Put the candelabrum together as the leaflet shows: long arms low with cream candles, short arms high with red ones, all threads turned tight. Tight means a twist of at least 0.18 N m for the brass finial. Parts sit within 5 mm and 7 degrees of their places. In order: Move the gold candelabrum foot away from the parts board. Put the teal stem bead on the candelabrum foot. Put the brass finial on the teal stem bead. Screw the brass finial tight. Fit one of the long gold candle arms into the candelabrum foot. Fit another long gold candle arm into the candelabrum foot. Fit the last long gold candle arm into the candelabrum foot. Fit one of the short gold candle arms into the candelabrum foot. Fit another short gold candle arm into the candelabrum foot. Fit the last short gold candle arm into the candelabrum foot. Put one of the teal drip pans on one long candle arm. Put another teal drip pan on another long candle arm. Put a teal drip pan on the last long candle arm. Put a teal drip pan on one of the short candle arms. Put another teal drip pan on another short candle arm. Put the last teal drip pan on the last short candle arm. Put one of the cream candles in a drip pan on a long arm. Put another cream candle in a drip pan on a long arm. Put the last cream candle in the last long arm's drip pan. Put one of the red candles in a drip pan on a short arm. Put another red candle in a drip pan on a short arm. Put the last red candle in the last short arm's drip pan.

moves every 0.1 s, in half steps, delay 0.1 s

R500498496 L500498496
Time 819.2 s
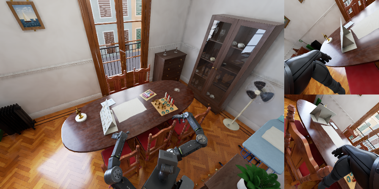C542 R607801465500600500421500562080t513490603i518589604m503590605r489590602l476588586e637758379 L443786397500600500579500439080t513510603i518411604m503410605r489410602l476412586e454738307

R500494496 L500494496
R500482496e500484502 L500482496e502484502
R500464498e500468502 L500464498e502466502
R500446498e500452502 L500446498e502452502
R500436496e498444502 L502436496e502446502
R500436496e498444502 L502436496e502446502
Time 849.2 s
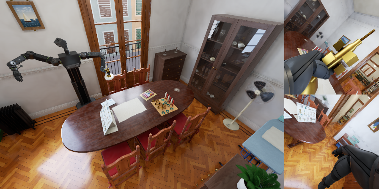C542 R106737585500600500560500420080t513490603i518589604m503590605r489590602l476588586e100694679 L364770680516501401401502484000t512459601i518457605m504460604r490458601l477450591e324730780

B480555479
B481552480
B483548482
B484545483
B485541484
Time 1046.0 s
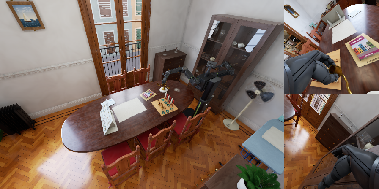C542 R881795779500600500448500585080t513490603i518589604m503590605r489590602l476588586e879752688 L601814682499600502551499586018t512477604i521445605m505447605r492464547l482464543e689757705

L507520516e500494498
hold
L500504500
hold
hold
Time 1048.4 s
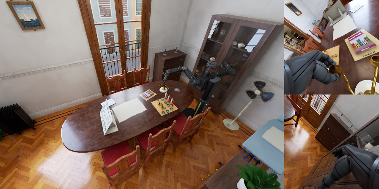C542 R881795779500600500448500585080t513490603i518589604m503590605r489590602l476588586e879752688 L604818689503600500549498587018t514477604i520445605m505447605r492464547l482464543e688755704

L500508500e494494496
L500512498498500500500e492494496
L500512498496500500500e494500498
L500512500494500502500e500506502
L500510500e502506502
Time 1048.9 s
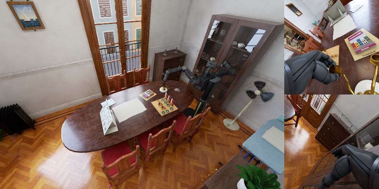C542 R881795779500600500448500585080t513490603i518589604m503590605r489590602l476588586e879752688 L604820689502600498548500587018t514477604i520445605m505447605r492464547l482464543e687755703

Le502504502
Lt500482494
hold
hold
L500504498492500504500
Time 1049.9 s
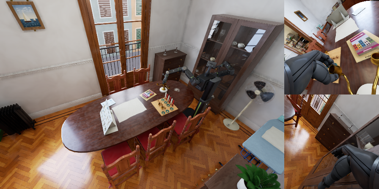C542 R881795779500600500448500585080t513490603i518589604m503590605r489590602l476588586e879752688 L604824689498600490548509587018t513477604i520445605m505447606r492464547l482464543e688758705

L496506492510500496500e486482488
hold
hold
Lt503483494
hold
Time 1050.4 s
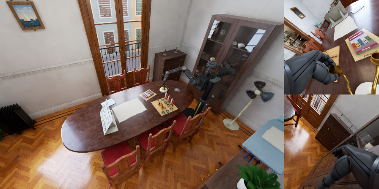C542 R881795779500600500448500585080t513490603i518589604m503590605r489590602l476588586e879752688 L604825689500600495548505587018t513477604i521445605m505447606r492464547l482464543e686755703

hold
Lt501491498i499506499m500504498
Lt499500500i500501500m500500501
Lt499501500i500499500m500499500
Lt499501500i500499500m500499500
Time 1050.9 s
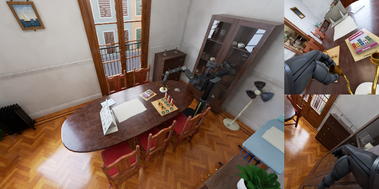C542 R881795779500600500448500585080t513490603i518589604m503590605r489590602l476588586e879752688 L604825689500600495548505587021t513478604i521444605m505445607r492464547l482464543e686755703

Lt500502500i500498499m500498499
Lt500503500i500498499m500498499
Lt500508500i499492500m500490499r500500502l501502502
Lt500506500r500501503l500501502
Lm500494500r500502506l500501504
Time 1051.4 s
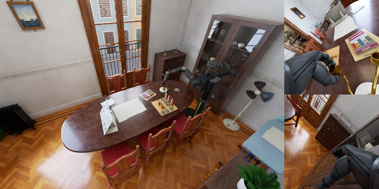C542 R881795779500600500448500585080t513490603i518589604m503590605r489590602l476588586e879752688 L604825689500600495548505587035t512484604i520436605m505437605r492465549l482466544e686755703

Li500499500r500501505l500501502
L500486498r500500503l501502503
L500462498r500500502l501501503e504478494
L500444496r500500502l501501502
L500438496
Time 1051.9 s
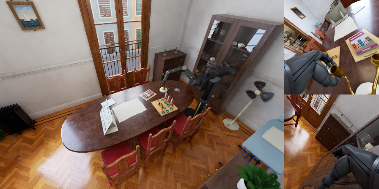C542 R881795779500600500448500585080t513490603i518589604m503590605r489590602l476588586e879752688 L604820689500600495548505587038t512486604i520435605m505435605r492466554l482468549e687752702

L500450496l500500501
L498470498
hold
hold
hold
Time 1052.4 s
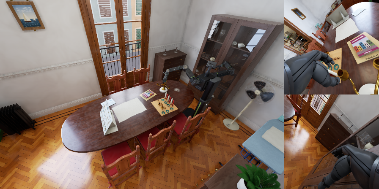C542 R881795779500600500448500585080t513490603i518589604m503590605r489590602l476588586e879752688 L604813689500600495548505587038t512486604i520435605m505435605r492466555l482468550e688750702

hold
L495504474500504498500t500501500i500499500m500499500
L488510450502506498500
L477518413502510498500
L470526387504514500500e463476469
L464530367504516500500
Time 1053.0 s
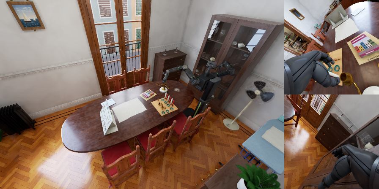C542 R881795779500600500448500585080t513490603i518589604m503590605r489590602l476588586e879752688 L601815680501600495552503585039t512486604i520434605m505434605r492466555l482468550e684747699

L465532359504518498500e443482454
L465532355504518498500e437498456
L463532355502518498500e433508454
L463532355502518500500e428512446
L463532353502516500500e424510433
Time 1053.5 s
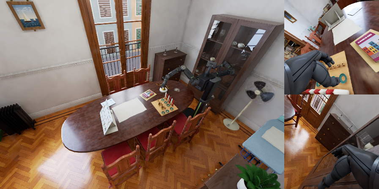C542 R881795779500600500448500585080t513490603i518589604m503590605r489590602l476588586e879752688 L593822651502600499563500578039t512487604i520434605m505434605r492466555l482468550e671746688

L463532353502516500500e423506417
L463532351502518500500e422492389
L463532353502518500500
L463534353504518498500
L463536355504518498500
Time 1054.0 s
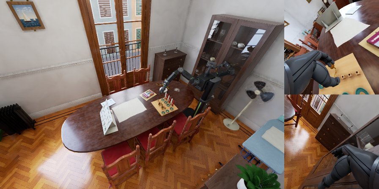C542 R881795779500600500448500585080t513490603i518589604m503590605r489590602l476588586e879752688 L585829621503600500572497569039t512487604i520434605m505434605r492466555l482468550e654745665

L465542359504518498500
L470560379502516500500
L477580405502512500500
L486580442e472558431
L493566468e481550465
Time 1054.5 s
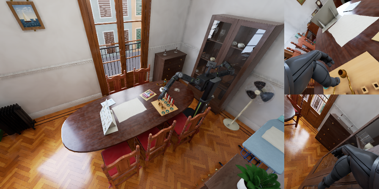C542 R881794778500600500448500585080t513490603i518589604m503590605r489590602l476588586e879752688 L579841596506600502579494561039t512487604i520434605m505434605r492466555l482468550e645752639

L496540488
hold
L500506500
hold
hold
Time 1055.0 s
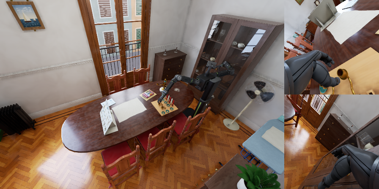C542 R881794779500600500448500585080t513490603i518589604m503590605r489590602l476588586e879752688 L578848594505600502580495560039t512487604i520434605m505434605r492466555l482468550e643756637

hold
hold
hold
L502498502
hold
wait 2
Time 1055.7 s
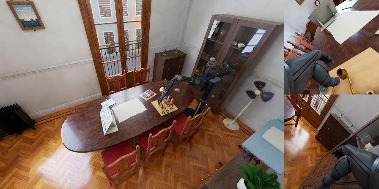C542 R881794779500600500448500585080t513490603i518589604m503590605r489590602l476588586e879752688 L578848594505600502580495560039t512487604i520434605m505434605r492466555l482468550e644756638

L500516500
L500532500
L500544498
L500548498500500502500
L500544498
L500538498
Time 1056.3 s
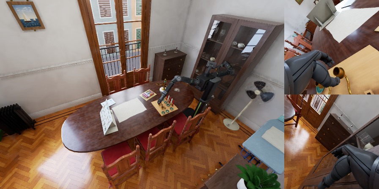C542 R881794779500600500448500585080t513490603i518589604m503590605r489590602l476588586e879752688 L578855594505600502580495560039t512487604i520434605m505434605r492466555l482468550e642762636

L500524498
hold
hold
hold
Lt500498500i500503500m500503500
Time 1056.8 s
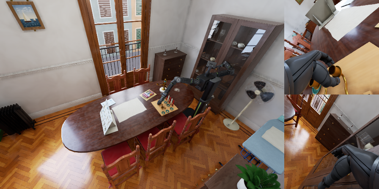C542 R881794779500600500448500585080t513490603i518589604m503590605r489590602l476588586e879752688 L578859594504600502580495560039t512487604i520434605m505434605r492466555l482468550e642764635

Lt500495500i500505500m500505500
Lm500505500
Lt500496500i500505500m500505500
Lt500497500i500505500m500505500
Lt500497500m500505500
Lt500497500i500505500m500505500
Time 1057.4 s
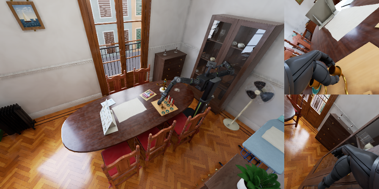C542 R881794779500600500448500585080t513490603i518589604m503590605r489590602l476588586e879752688 L578859594504600502580495560026t512481604i520442605m505442605r492466555l482468550e642764635

Lt500497500i500505500m500505500
Lt500496500i500505500m500505500
Lt500498500i499501500m500502499
Lt501491498i499504499m500504498r500500499l500499499
Lt501484495i498507497m500507496r500500497l500500498
Lt502483495i499508497m500508496
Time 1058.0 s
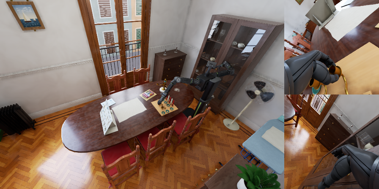C542 R881794779500600500448500585080t513490603i518589604m503590605r489590602l476588586e879752688 L578859594504600502580495560019t513478604i520446605m505446605r492466554l482467549e642764635

Lt501482495i499510497m500509497l501500498
Lr500500498l501499498
Lr500500498
Lm499509496r500500498l500500498
hold
Lr500500498l500500498
L500496500502500496500
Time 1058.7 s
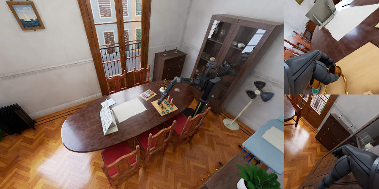C542 R881794779500600500448500585080t513490603i518589604m503590605r489590602l476588586e879752688 L578859594504600502580495560018t513478604i521446605m505447605r492466550l482467545e642764635

L500488500506500488500
L498478500509500484500r499499499l500499499
L498468498
L500462498
L502456500
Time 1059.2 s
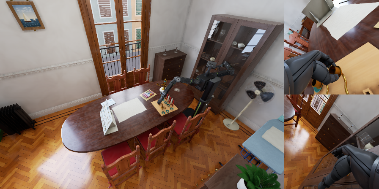C542 R881794779500600500448500585080t513490603i518589604m503590605r489590602l476588586e879752688 L577855594511599506579487560018t512478604i521447605m505447605r491465548l482466543e642764637

L502462500500500498500m500508497r500499499l500499499
hold
hold
hold
hold
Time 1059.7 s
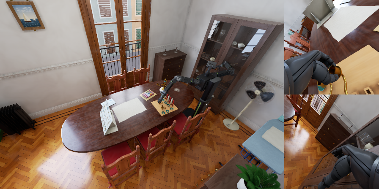C542 R881794779500600500448500585080t513490603i518589604m503590605r489590602l476588586e879752688 L578850594512599506579487560018t512478604i521447605m505447605r491464547l482465542e642761638

L505486520500506500500
L509474544500514502500e512456512
L513456576500522502500e521432523
L517444599500530502500
L518434615500534502500
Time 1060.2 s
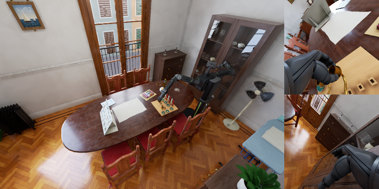C542 R881794779500600500448500585080t513490603i518589604m503590605r489590602l476588586e879752688 L579845604512599504585488551018t512478604i521447605m505447605r491464547l482465542e645752642

L520428623500536502500
L520426627500538502500t503482494
L522426629500540502500
L522428629500540502500
L522428629500538502500
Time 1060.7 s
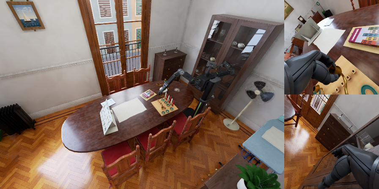C542 R881794779500600500448500585080t513490603i518589604m503590605r489590602l476588586e879752688 L583830631510600501596491526018t513478604i521447605m505447605r491464547l482465542e656735651

L522428627500538502500e556452558
L520428627502538500500e556460560
L520428627502540500500
L520428629502540502500
L522428629502540502500e556476554
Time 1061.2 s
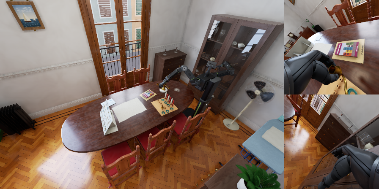C542 R881795779500600500448500585080t513490603i518589604m503590605r489590602l476588586e879752688 L588815658508600498600492498018t513477604i521447605m505447605r491464547l482465542e667726663

L522428627502538502500
L522428627502538502500
L520428627502538502500
L520428627502540502500
L520428627502540502500e531494525
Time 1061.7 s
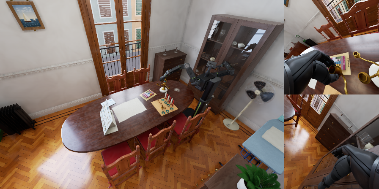C542 R881795779500600500448500585080t513490603i518589604m503590605r489590602l476588586e879752688 L592800685505600497596494471018t513477604i521447605m505447605r491464547l482465542e678723673

L520428625504540502500e525496519
L520430627504538502500e521506527
L520436629504538502500e515516535
L522450631504540500500e507526538
L520486629504540500500e497538544
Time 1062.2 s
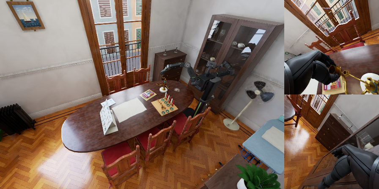C542 R881795779500600500448500585080t513490603i518589604m503590605r489590602l476588586e879752688 L597786713502600497584496445018t513477604i521447605m505447605r491464547l482465542e683725680

L518528619504538502500
L513576592504530502500
L510610562504520500500
L505628530e477552529
L502630510502504500500e479552527
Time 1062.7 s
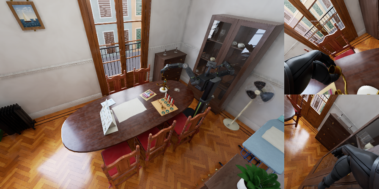C542 R881795779500600500448500585080t513490603i518589604m503590605r489590602l476588586e879752688 L600800732501600498571498429018t513477604i521447605m505447605r491464547l482465542e680735687

L500608498e485548526
L498578496
L500546496
hold
L500506496
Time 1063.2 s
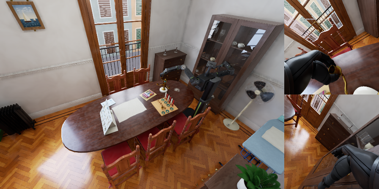C542 R881795779500600500448500585080t513490603i518589604m503590605r489590602l476588586e879752688 L600816732501600498570498429018t513477604i521447605m505447605r491464547l482465542e677742691

hold
hold
hold
L498498496
L498498494
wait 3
L504502490
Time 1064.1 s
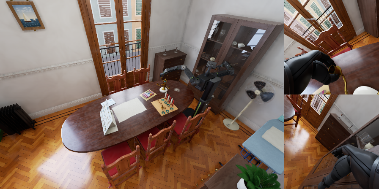C542 R881795779500600500448500585080t513490603i518589604m503590605r489590602l476588586e879752688 L599816731501600498571498429018t513477604i521447605m505447605r491464547l482465542e677742691

L509506482502502500500e504492498
L511510478e504490498
L511508480502502502500e506492500
L506506486
hold
